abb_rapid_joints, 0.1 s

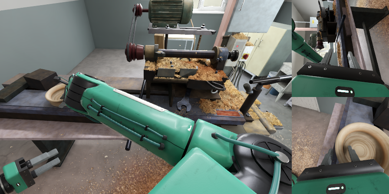R joints 94 -20 134 42 107 55 -111, 888 -62 45, 45 58 -68, 88 -42 23, 50. L joints 40 48 -58 113 -62 32 -161, 521 44 80, 13 -97 -21, 12 23 -97, 52. Torso joints 599. Camera 122 -54 562, 59 -50 -63, -65 -76 0
T_ROB_R: MoveAbsJ [93.6,-20.2,133.7,41.8,107.2,55.2,-110.6], vmax, fine, tool0;
T_ROB_R: g_MoveTo 50.3;
T_ROB_L: MoveAbsJ [40.0,47.7,-57.7,112.5,-62.4,32.4,-160.6], vmax, fine, tool0;
T_ROB_L: g_MoveTo 52.0;
Set_torso [599.4];

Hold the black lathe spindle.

T_ROB_R: MoveAbsJ [98.5,-22.5,132.9,50.2,109.2,59.4,-113.5], vmax, fine, tool0;
T_ROB_L: MoveAbsJ [40.3,47.9,-57.8,112.8,-62.5,32.3,-160.0], vmax, fine, tool0;
Set_torso [595.7];
